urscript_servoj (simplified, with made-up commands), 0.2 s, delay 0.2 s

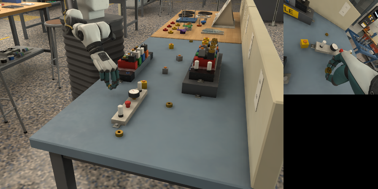R joints 45 28 58 25 -66 -7, 622 -486 42, 0 0 -100, 99 -14 0, 17, tips 16 30 124, 24 63 125, 6 61 126, -10 41 60, -21 39 54. Torso joints 355. Base. Camera 1312 -1134 479, -56 69 -46, 78 63 -1
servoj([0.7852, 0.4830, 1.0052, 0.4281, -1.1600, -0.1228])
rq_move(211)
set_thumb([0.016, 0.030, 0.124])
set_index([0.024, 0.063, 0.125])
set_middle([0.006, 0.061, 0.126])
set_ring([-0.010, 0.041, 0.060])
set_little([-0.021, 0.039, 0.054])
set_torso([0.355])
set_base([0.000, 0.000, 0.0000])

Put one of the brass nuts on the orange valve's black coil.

servoj([0.7426, 0.4737, 1.2718, 0.5465, -1.3801, -0.2432])
rq_move(250)
set_thumb([0.016, 0.049, 0.118])
set_index([0.022, 0.054, 0.122])
set_middle([0.005, 0.050, 0.121])
set_ring([-0.010, 0.042, 0.056])
set_little([-0.021, 0.041, 0.052])
